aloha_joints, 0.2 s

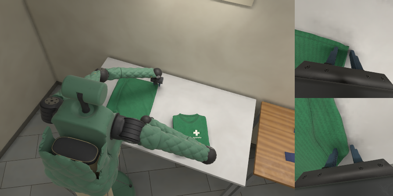R joints 20 63 -67 137 -141 83 -103, 370 -255 843, 0 0 -100, -11 -99 0, 39. L joints 69 -4 -95 50 -115 67 -118, 912 -214 841, 21 0 -98, 2 -100 0, 38. Torso joints 849. Base. Camera -559 -487 2609, 58 14 -80, 27 -96 2
[1.201, -0.067, -1.665, 0.873, -2.012, 1.172, -2.067, 0.34, 0.342, 1.097, -1.166, 2.394, -2.454, 1.452, -1.797, 0.36, 0.849, 0.000, 0.000, 0.000]

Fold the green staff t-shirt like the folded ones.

[1.198, -0.070, -1.666, 0.865, -2.012, 1.168, -2.070, 0.34, 0.340, 1.095, -1.167, 2.390, -2.456, 1.450, -1.798, 0.36, 0.849, 0.000, 0.000, 0.000]
